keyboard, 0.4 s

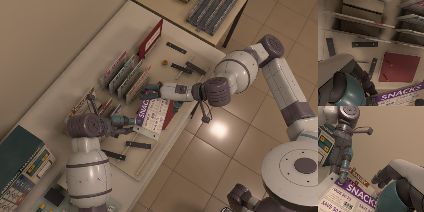R 102 1150 535, -34 93 9, -90 -36 24, 119, tips 21 -14 152, 30 130 154, 6 130 154. L 18 1183 462, 94 23 24, 25 -97 -6, 0, tips 22 -48 153, 30 -68 155, 6 -69 154. Base. Camera 1386, 8 91 41, 100 -9 0

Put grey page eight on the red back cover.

R> a20 f38 s21 e1 L> x1
